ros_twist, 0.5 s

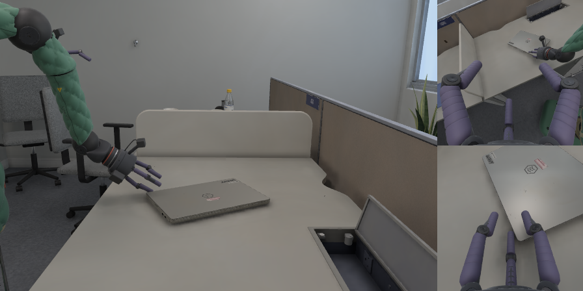R 530 -349 46, 69 -44 -58, -34 -90 28, 48. L 492 24 382, 44 -77 -46, -78 -58 23, 102. Camera -143 -1269 445, 70 67 -24, 69 -72 1

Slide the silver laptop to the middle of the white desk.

right_twist: {linear: {x: -0.061, y: -0.121, z: 0.002}, angular: {x: -0.16, y: 0.11, z: 0.08}}
right_gripper: {position: 0.048}
left_twist: {linear: {x: 0.000, y: -0.001, z: 0.000}, angular: {x: 0.00, y: 0.00, z: 0.00}}
left_gripper: {position: 0.102}
